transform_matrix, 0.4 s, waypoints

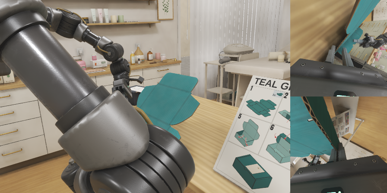R 367 -31 858, 54 63 -56, -72 0 -70, 3. L 526 162 956, -27 -61 -75, -59 -50 63, 22. Base. Camera 111 -651 1271, 52 81 -28, 84 -55 -5
right matrix: 0.437 -0.718 0.543 0.367 -0.776 0.004 0.630 -0.031 -0.455 -0.697 -0.555 0.858; gripper: 0.003
left matrix: 0.757 -0.595 -0.271 0.526 -0.613 -0.504 -0.608 0.162 0.225 0.627 -0.746 0.956; gripper: 0.022
base: 0.000 0.000 0.000

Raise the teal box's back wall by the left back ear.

right matrix: 0.434 -0.727 0.532 0.368 -0.775 0.000 0.631 -0.031 -0.459 -0.686 -0.564 0.857; gripper: 0.000
left matrix: 0.757 -0.595 -0.271 0.509 -0.613 -0.502 -0.609 0.144 0.226 0.627 -0.745 0.955
base: 0.000 0.000 0.001
